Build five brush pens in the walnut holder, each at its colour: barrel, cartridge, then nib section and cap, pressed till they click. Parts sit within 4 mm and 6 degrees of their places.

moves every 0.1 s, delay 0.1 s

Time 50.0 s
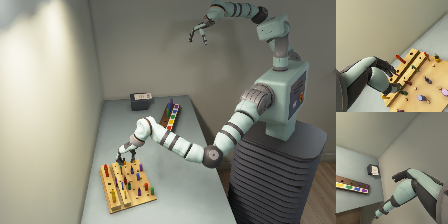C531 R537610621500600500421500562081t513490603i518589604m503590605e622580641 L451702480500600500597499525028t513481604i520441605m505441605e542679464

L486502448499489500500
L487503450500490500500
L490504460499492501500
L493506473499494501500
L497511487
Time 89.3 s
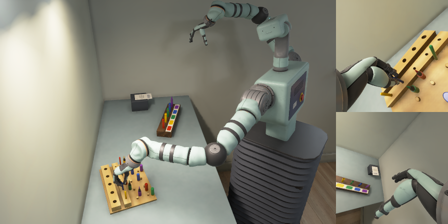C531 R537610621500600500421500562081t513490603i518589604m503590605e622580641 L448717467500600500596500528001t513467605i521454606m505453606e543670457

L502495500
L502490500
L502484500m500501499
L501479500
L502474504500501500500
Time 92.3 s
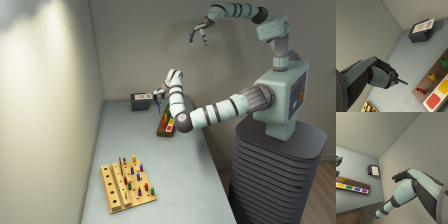C531 R537610621500600500421500562081t513490603i518589604m503590605e622580641 L484685586500600499595500468000t513465604i520453605m505453605e516666508

L515500550500507500500
L515501550500507501500
L516501550501507501500
L516502550501507500500
L513504543501507500500
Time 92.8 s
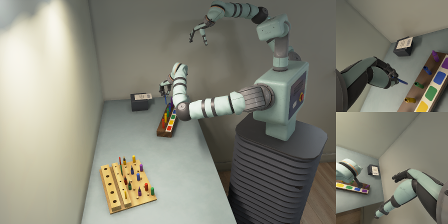C531 R537610621500600500421500562081t513490603i518589604m503590605e622580641 L493686614500600499589500455000t513465604i520453605m505453605e518666533

L510506532501506500500
L507505520
L503502508501501501500
L501500502
L501499500
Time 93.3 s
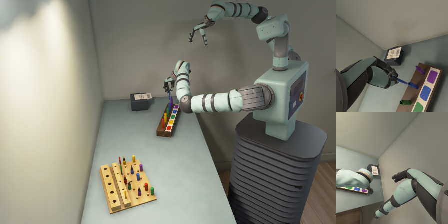C531 R538610621500600500421500562081t513490603i518589604m503590605e622580641 L498689630500600499585500448000t513465604i520453605m505453605e523665545

L501498500
hold
hold
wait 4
L501499498
hold
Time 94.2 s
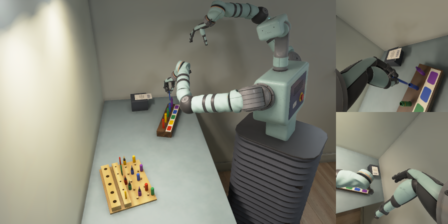C531 R537610621500600500421500562081t513490603i518589604m503590605e622580641 L498689630499600500585500447000t513465604i520453605m505453605e523665545

hold
hold
L503504499501500504500
L505509499502500508500
L504510499501500506500
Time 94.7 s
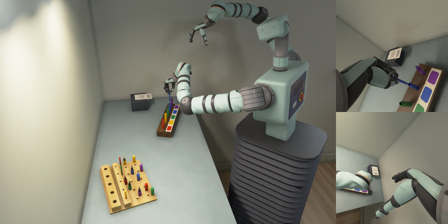C531 R537610621500600500421500562081t513490603i518589604m503590605e622580641 L498691629495600501585505448000t513465604i520453605m505453605e523666544

L502509499
L501507500
L501504500
hold
hold
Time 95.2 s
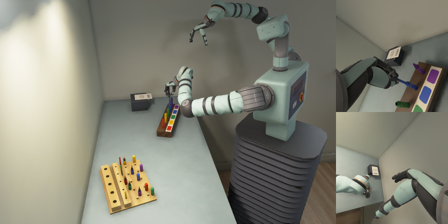C531 R537610621500600500421500562081t513490603i518589604m503590605e622580641 L498695630492600501585508447000t513465604i520453605m505453605e523669543

hold
L501506500
L501514500
L501519499
L501520499
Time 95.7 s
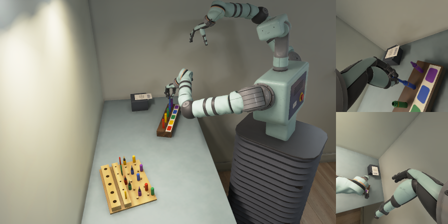C531 R538610621500600500421500562081t513490603i518589604m503590605e622580641 L498700630492600501585508448000t513465604i520453605m505453605e524670543

L501515500
L502509500
L502504499
hold
hold
